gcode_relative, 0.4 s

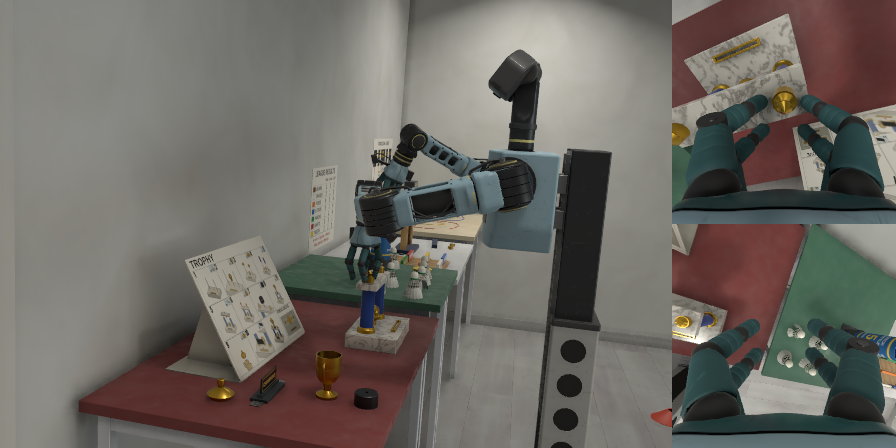R 455 -346 364, 41 -11 -91, 33 -91 25, 48, tips 19 -32 131, 19 32 131, -19 33 131, -19 -33 131. L 428 -27 194, 0 0 -100, 33 94 0, 33, tips 19 25 131, 19 -25 131, -19 -24 131, -19 24 131. Base. Camera 57 1757 587, 25 -96 -14, -96 -26 6

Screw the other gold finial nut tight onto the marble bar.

T1 G91 G1 X0.0 Y0.0 Z0.0 A0.0 B0.0 C0.0 S48.7
T2 G91 G1 X-0.4 Y1.9 Z-1.1 A0.0 B0.0 C6.7 S33.2
